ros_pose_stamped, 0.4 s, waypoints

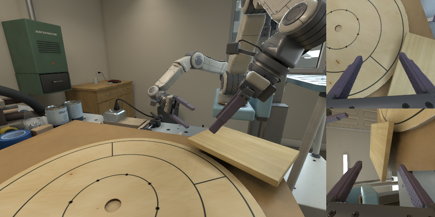R 458 342 1003, -83 49 -28, 24 -14 -96, 80. L 342 586 1089, 54 -8 -84, -14 -99 0, 80. Camera 349 981 1234, 32 -90 -29, -94 -33 -1
right_pose: {position: {x: 0.4580, y: 0.3421, z: 1.0030}, orientation: {x: -0.694, y: -0.397, z: 0.298, w: 0.521}}
right_gripper: {position: 0.0800}
left_pose: {position: {x: 0.3425, y: 0.5862, z: 1.0892}, orientation: {x: 0.957, y: -0.068, z: 0.283, w: 0.021}}
left_gripper: {position: 0.0800}

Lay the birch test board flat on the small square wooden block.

finished: true
